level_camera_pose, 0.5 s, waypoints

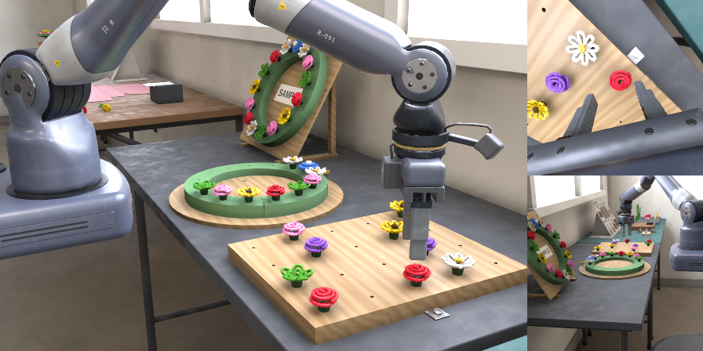R 194 311 720, 0 100 1, -9 1 -100, 56. Base. Camera 396, -1 29 96, 100 2 0
R548578430500600501491501400056 B500500500

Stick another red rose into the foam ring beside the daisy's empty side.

R549580427500600500490500400056
